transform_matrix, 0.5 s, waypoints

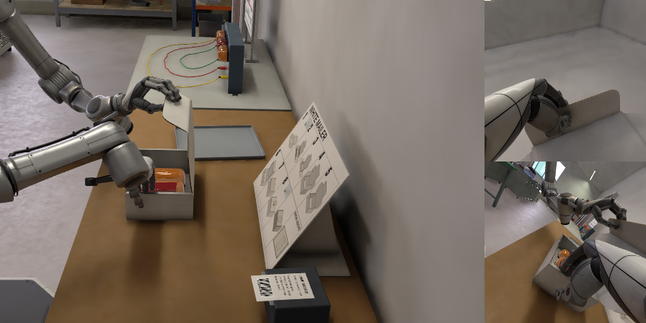R 557 -199 89, 11 28 -95, 0 96 29, 34, tips 14 25 134, 24 75 135, 7 75 135, -11 76 131. L 626 -24 263, 89 -42 -19, -21 0 -98, 1, tips 18 -48 130, 24 -66 135, 7 -64 134, -12 -62 132. Base. Camera 695 -1351 779, 8 89 -46, 100 -7 5
right matrix: -0.994 0.000 0.106 0.557 0.030 0.958 0.284 -0.199 -0.102 0.286 -0.953 0.089; gripper: 0.034; thumb: 0.014 0.025 0.134; index: 0.024 0.075 0.135; middle: 0.007 0.075 0.135; ring: -0.011 0.076 0.131
left matrix: -0.412 -0.207 0.887 0.626 -0.907 0.004 -0.421 -0.024 0.084 -0.978 -0.190 0.263; gripper: 0.001; thumb: 0.018 -0.048 0.130; index: 0.024 -0.066 0.135; middle: 0.007 -0.064 0.134; ring: -0.012 -0.062 0.132
base: 0.000 0.000 0.000

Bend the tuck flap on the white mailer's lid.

right matrix: -0.995 0.001 0.103 0.557 0.030 0.961 0.276 -0.200 -0.098 0.277 -0.956 0.085; gripper: 0.035; index: 0.025 0.075 0.135; middle: 0.007 0.076 0.136
left matrix: -0.406 -0.289 0.867 0.596 -0.906 0.003 -0.423 -0.023 0.120 -0.957 -0.263 0.304; gripper: 0.016; thumb: 0.016 -0.035 0.133; index: 0.024 -0.070 0.135; middle: 0.006 -0.069 0.135; ring: -0.012 -0.071 0.131
